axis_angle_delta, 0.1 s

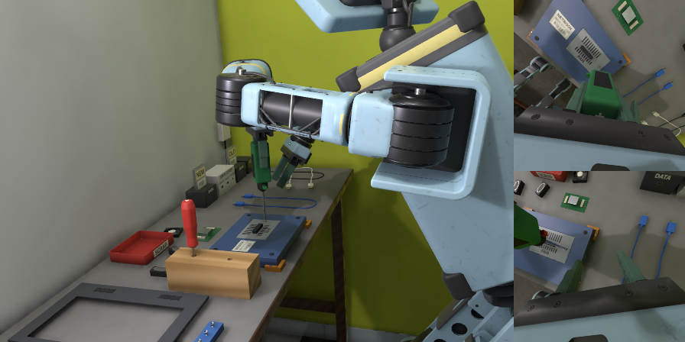R 470 -239 111, 48 29 -82, 52 -85 0, 63. L 472 -128 198, 1 1 -100, 59 -81 0, 42. Base. Camera 7 1003 520, 38 -89 -27, -93 -37 -9

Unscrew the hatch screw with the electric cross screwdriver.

right position: 0.1 0.0 -0.1; rotation: 0.40 0.91 -0.09 0.1
left position: 0.0 0.0 -0.7; rotation: -0.16 0.98 0.09 0.4; gripper: 3.2
